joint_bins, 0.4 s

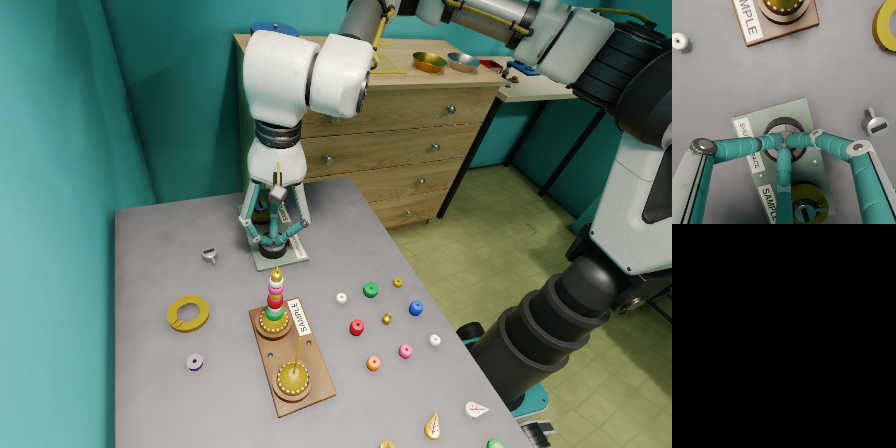R joints 105 43 -106 107 94 -79 101, 597 -175 34, 0 0 -100, 80 -60 0, 4, tips 0 -8 200, 7 5 200, -8 5 199. Torso joints 285. Base. Camera 662 234 493, -28 -66 -70, -96 25 15

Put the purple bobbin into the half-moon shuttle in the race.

141 126 139 126 143 111 118 10 128 128 128 129 129 128 127 129 128 128 128 128 128
